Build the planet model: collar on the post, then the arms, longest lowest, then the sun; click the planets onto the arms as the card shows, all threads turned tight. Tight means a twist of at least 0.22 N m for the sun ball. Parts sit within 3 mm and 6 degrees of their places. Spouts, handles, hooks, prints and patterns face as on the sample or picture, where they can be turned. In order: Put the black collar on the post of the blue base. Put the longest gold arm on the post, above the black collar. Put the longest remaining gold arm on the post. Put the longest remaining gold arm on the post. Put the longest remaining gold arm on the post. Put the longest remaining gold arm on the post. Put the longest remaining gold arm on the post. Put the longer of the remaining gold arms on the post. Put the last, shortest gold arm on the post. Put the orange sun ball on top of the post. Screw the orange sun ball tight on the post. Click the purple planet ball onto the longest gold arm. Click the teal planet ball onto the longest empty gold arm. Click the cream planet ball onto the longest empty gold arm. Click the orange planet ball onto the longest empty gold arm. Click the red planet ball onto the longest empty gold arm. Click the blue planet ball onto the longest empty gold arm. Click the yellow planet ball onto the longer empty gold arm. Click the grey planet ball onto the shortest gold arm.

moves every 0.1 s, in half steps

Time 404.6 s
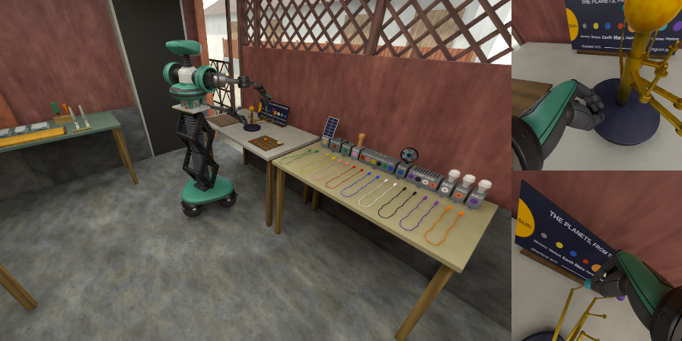C532 R529664835500600502582499558000t513541625i517552625m506544567r490542559l478541554e477593745 L475705803549585480461501408006t515464624i524443625m507442625r490459566l478461560e359643797

L497526503
Rr500500501
hold
R505508504i501494498m500500501l501499501
R505502504t502505498i500497499m500500502r500500502l501499502
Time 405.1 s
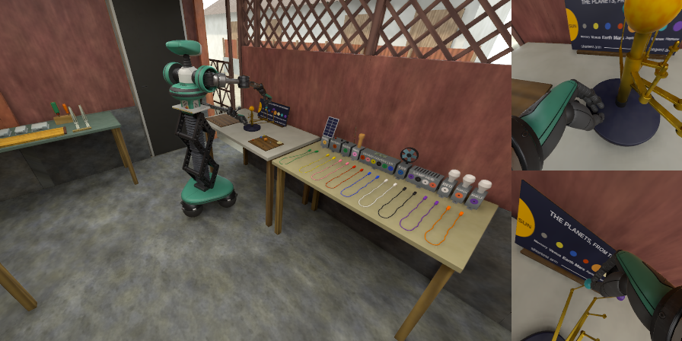C532 R529664835500600502582499558000t513541625i517552625m506544567r490541560l479540554e477593745 L475705803549585480461501408006t515464624i524443625m506443625r490459566l478461560e359643797

R510492498t502500499i500502500m500501503l501498503
R520482478t502491499i499510500m500500506r500500502l500498503
R528482453t501485500i498515500m500500502r500500502l500499503
R527500422500502500500t501481500i499519500m500500502r500500502
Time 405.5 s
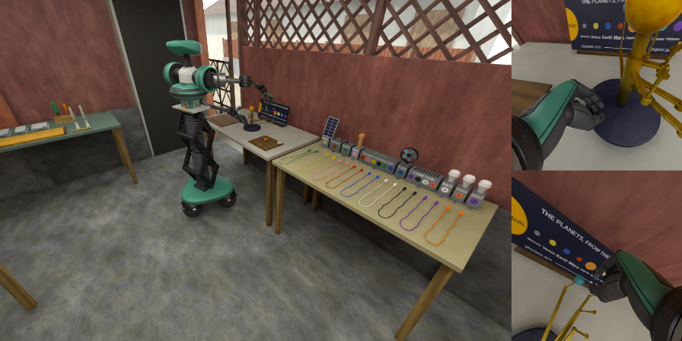C532 R533661828500600501582499558007t515531624i515563625m506545572r490541563l479538558e480591740 L475705804549585480461501408005t515464624i524443625m506444625r490459566l478461560e359643797

R523520402500504500500t500480500i499519500m500500501r500500502 Lm500488506
R520530393t500485500i500515500m500499503r500500502l500501501e524492404 L494524501
R519532391500504503500m500499501e518492409 Lm500488506
R519532391500504503500i500503500m500499501r500499501 L494524501m500488506
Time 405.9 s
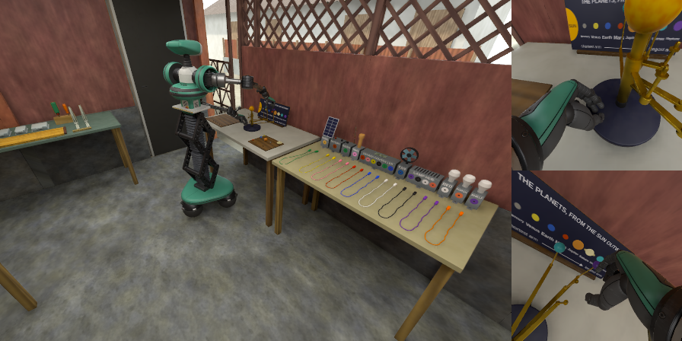C532 R536666809500600502583499556032t515515624i515580625m506544574r490541565l478539559e485590720 L475705803549585480461501408006t515464624i524443625m506443625r490459566l478461560e359643797

R519534391499506502500r500499501
R519534391t500499500 Lm500487505
R520534390499504502500
R521534391500504500500
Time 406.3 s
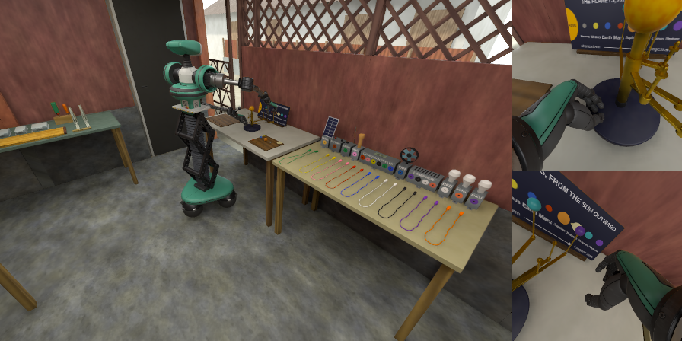C532 R540673786500600501585499553034t515513624i515580625m506543574r490540566l478539559e485590703 L475705803549585480461501408006t515464624i524443625m506443625r490459566l478461560e359643797

R520534393500504500500
R519532391499504502500 Lm500488506
R519532391499504502500
R519532391499504502500
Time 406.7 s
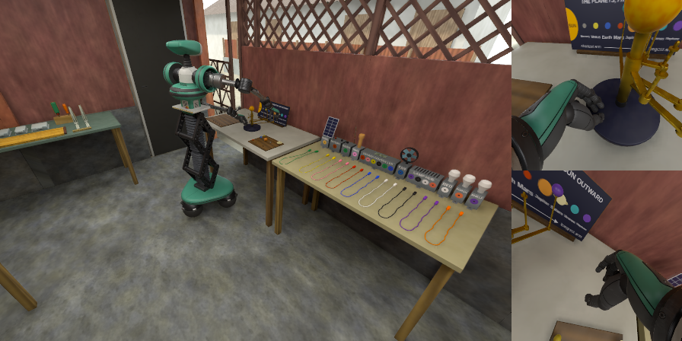C532 R544680760500600501587499550034t515513624i515580625m506543574r490540566l478539559e481590688 L475705803549585480461501408006t515464624i524443625m506442625r490459566l478461560e359643797

R520534393499504502500
R519534391499506502500
R519534391
R519532391500504500500
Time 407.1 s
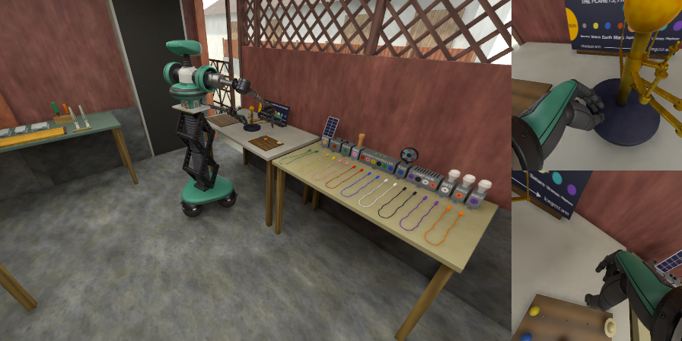C532 R547687737500600501588500547034t515513624i515580625m506543574r490540566l478539559e478589679 L475705803549585480461501408006t515464624i524443625m506442625r490459566l478461560e359643797

R519532391500504500500
R517534393499506502500
R518532399
R516524420500504500500
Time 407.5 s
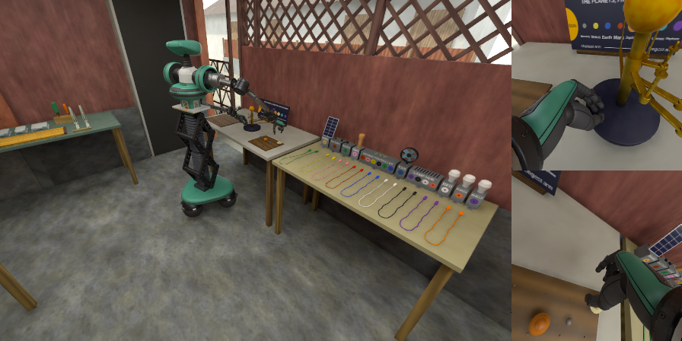C532 R550692718500600501590500544034t515513624i515580625m506543574r490540566l478539559e475588674 L475705803549585480461501408006t515464624i524443625m506442625r490459566l478461560e359643797

R512518440
R511516452
R509516454499502502500
R510516459
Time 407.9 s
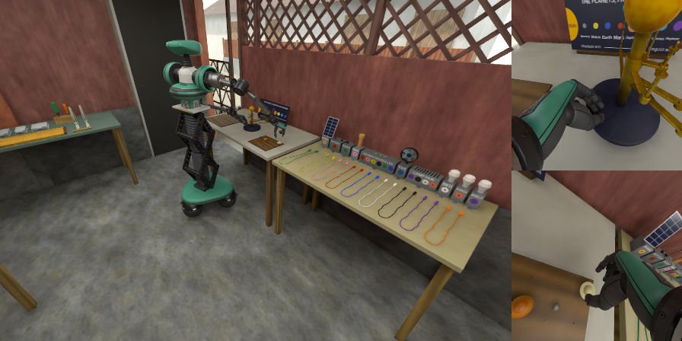C532 R552695705500600500591500542034t515513624i515580625m506543574r490540566l478539559e475589674 L475705803549585480461501408006t515464624i524443625m506442625r490459566l478461560e359643797

R508512471
hold
hold
hold
hold
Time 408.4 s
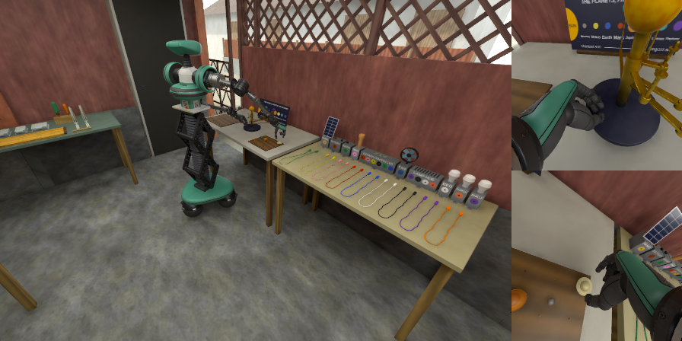C532 R553696702500600500591500542034t515513624i515580625m506543574r490540566l478539559e475590674 L475705803549585480461501408006t515464624i524443625m506442625r490459566l478461560e359643797

hold
hold
R503518500503500500500
R503534500
R501548498
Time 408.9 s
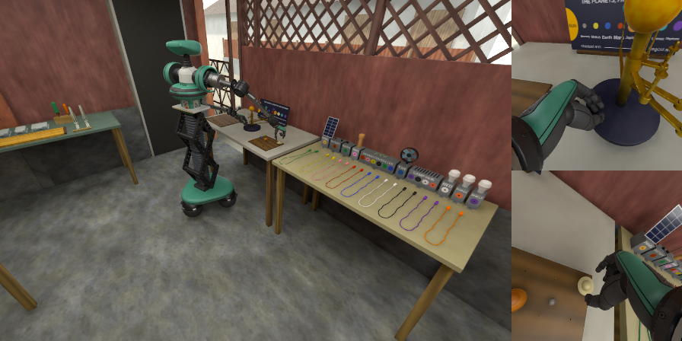C532 R553698702500600501591499542034t515513624i515580625m506543574r490540566l478539559e475592675 L475705803549585480461501408006t515464624i524443625m506442625r490459566l478461560e359643797

R503546500
R501540498500502500500
R501530498
R502518501
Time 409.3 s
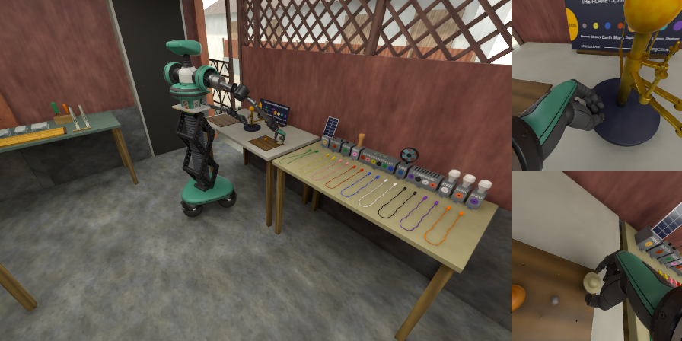C532 R553707702500600502591499542034t515513624i515580625m506543574r490540566l478539559e474600677 L475705803549585480461501408006t515464624i524443625m506443625r490459566l478461560e359643797

hold
hold
Rt500502500i500498500
Rt500508500i500492500
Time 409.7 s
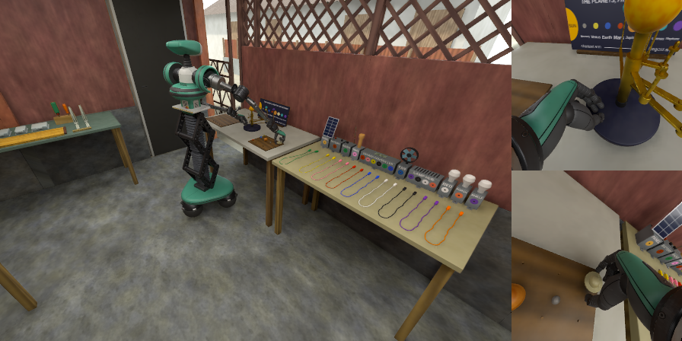C532 R552708702500600501591499542033t515514624i515579625m506543574r490540566l478539559e474601677 L475705803549585480461501408006t515464624i524443625m506443625r490459566l478461560e359643797

Rt500512500i500488500
Rt500502500i500498500
R503502503t500503500i500497500m500500498r500500498l501500498
Rm500500497r500500497
Rt501506499i501494499m500500497l501500497
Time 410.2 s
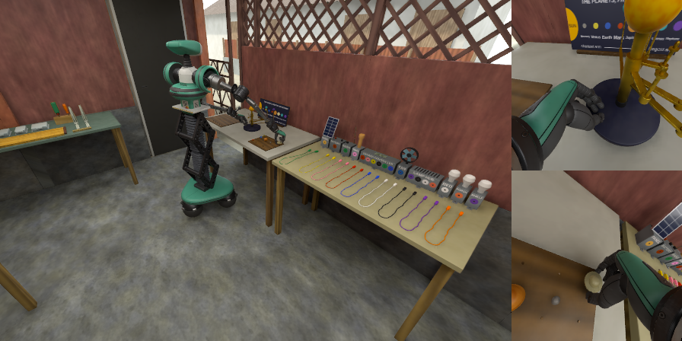C532 R553708702501600501591499542026t515518625i515575626m506543572r490540564l479539558e474601677 L475705803549585480461501408006t515464624i524443625m506443625r490459566l478461560e359643797

Rm500500497r500500497
Rm500500497l500501498
Rr500501498
hold
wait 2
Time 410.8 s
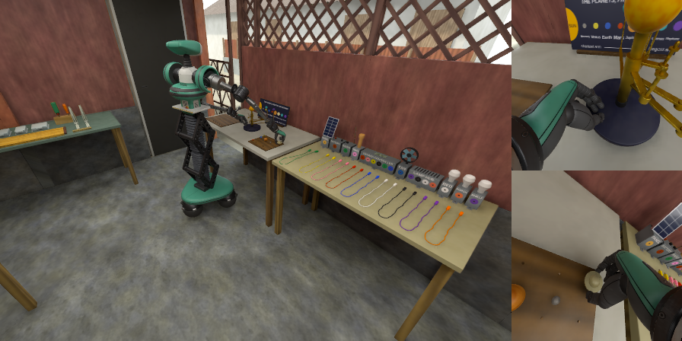C532 R553708702501600501591499542025t515519624i515574625m506543569r490541561l479540555e474601677 L475705803549585480461501408006t515464624i524443625m506443625r490459566l478461560e359643797

Re495506493
hold
Re492510491
hold
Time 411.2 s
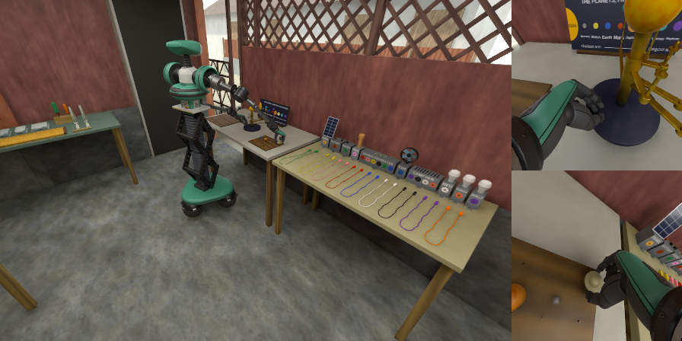C532 R552708702500600501591499542025t515519624i515574625m506543569r490541561l479540555e473602676 L475705803549585480461501408006t515464624i524443625m506443625r490459566l478461560e359644797

Re489510491
hold
Re489512491
Re488514490
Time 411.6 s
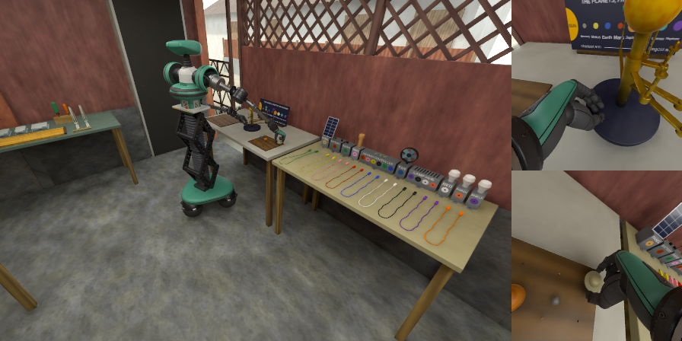C532 R553708702500600502591499542025t515519624i516574625m506543569r490541561l479540555e471604674 L475705803549585480461501408006t515464624i524443625m506443625r490459566l478461560e359643797

R503502500e486516489
Re486518491
Re482520490
Re482522490
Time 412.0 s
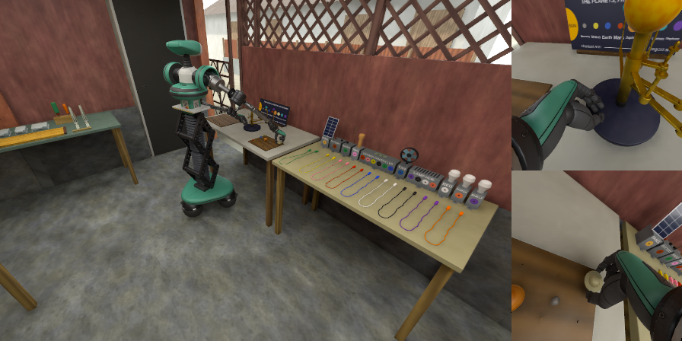C532 R553708702500600502591499542025t515519624i516574625m506543569r490541561l479540555e468608672 L475705803549585480461501408006t515464624i524443625m506443625r490459566l478461560e359643797

R503502503e481524492 Lm500487506
R502488510e490504490
R500470523498500499500e506468487
R495460550t500502500i500498500e521444494
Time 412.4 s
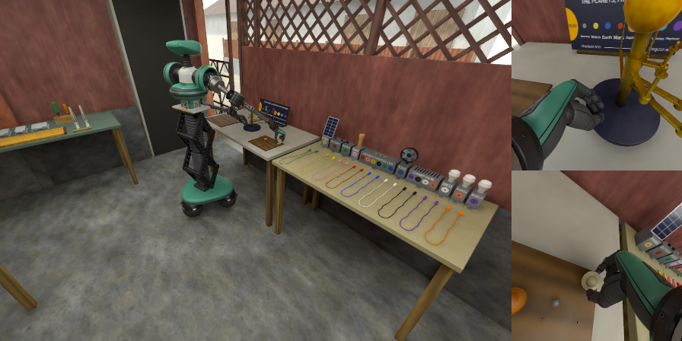C532 R552705704501600501591499542019t516523624i516570625m506543569r490541561l479540555e467608670 L475705803549585480461501408006t515464624i524443625m506442625r490459566l478461560e359643797

R487462580t499498501i499503501m500500503r500500502l500499502
R490472572t499502501i499499501m500500506r500499505l500499504
Rt500502500i500498500m500500504r500499504
R501500508t500502500i500499500m500501503r500500503
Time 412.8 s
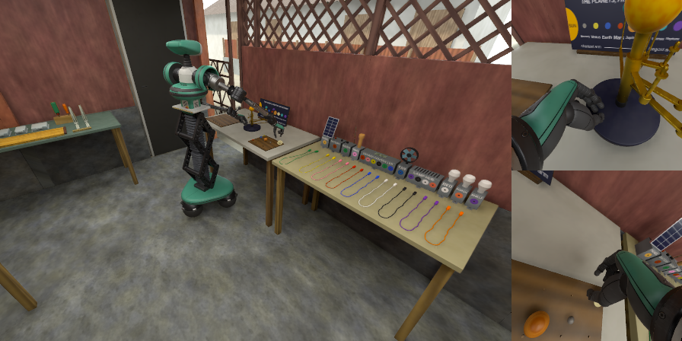C532 R550699716501600501591499542017t515524624i515570625m506543573r490540565l479539559e470601671 L475705803549585480461501408006t515464624i524443625m506443625r490459566l478461560e359643797

Rt500503499i500497499
Rt500504499i500496499m500500499r500500498l500500499
R503500500t500496500i500503500m500500501r499500500l500500501
R509492489t500489501i500510501
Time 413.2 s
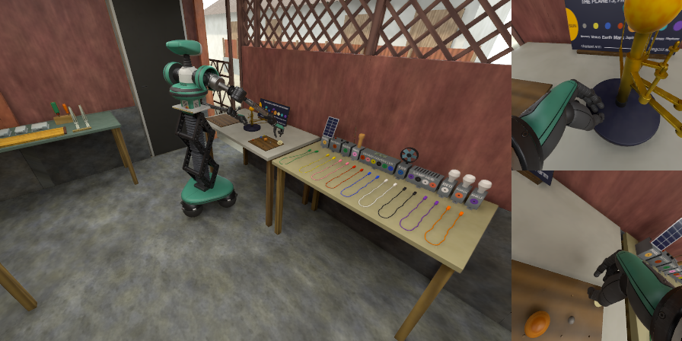C532 R550699715501600501591499542014t515527624i516567625m506543573r490540565l478539559e470601671 L475705803549585480461501408006t515464624i524443625m506443625r490459566l478461560e359643797

R514484473t500486501i500513501m500500501r500500501
R514486455
R510492446
R506500451500500503500
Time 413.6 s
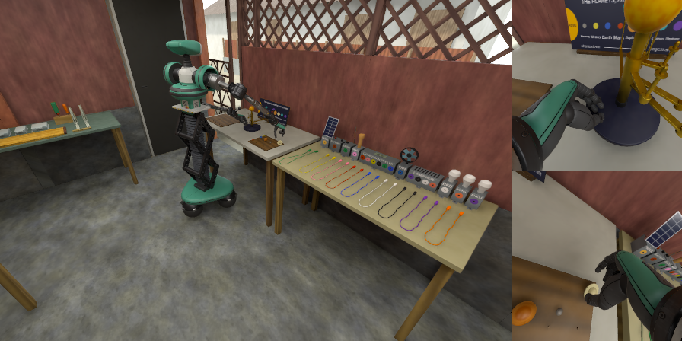C532 R552696707501600501591499542033t515513625i516580626m506543574r490540566l478539560e471595670 L475705803549585480461501408006t515464624i524443625m506442625r490459566l478461560e359643797

R505502463
R501504480
hold
hold
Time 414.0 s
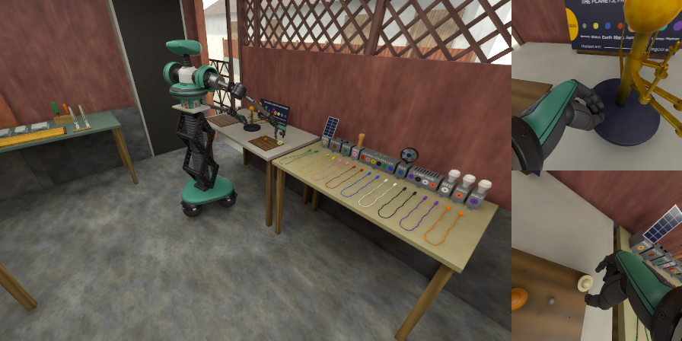C532 R552696702500600501591499542034t515513625i516580626m506543574r490540566l478539560e470595669 L475705803549585480461501408006t515464624i524443625m506442625r490459566l478461560e359643797

hold
hold
hold
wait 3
R505486494503506500500
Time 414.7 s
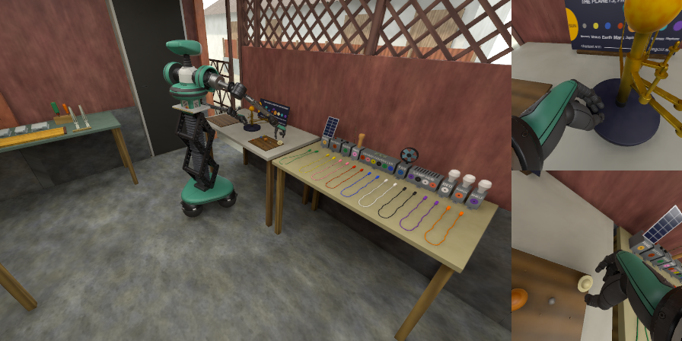C532 R552696702500600502591499541034t515513625i516580626m506543574r490540566l478539560e470595669 L475705803549585480461501408006t515464624i524443625m506443625r490459566l478461560e359643797

R504480495508512499500
R498492499514520501500e511468509
R497506497519526502500
R501510493521530499500
